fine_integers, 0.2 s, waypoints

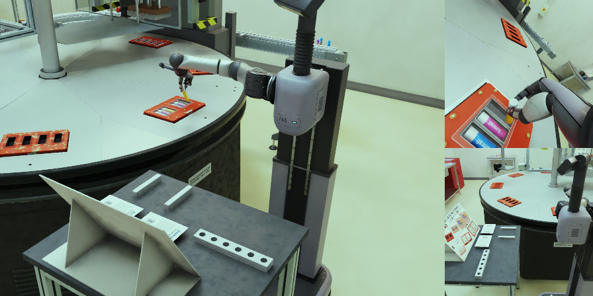R -161 -675 997, -1 -15 -99, -100 2 0, 6, tips 13 26 104, 13 52 105, 6 38 52, -8 37 46. Base. Camera 1545 567 1791, -76 -45 -47, -52 85 3
-16075,-67510,99671,21202,-21675,1530,609,1303,2639,10417,1282,5229,10545,570,3787,5243,-839,3663,4645,0,0,0

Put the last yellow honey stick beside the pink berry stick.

-16110,-69574,96334,21241,-21721,1447,0,1412,3483,10194,1421,4365,10276,566,3740,5315,-834,3527,4681,85,34,1
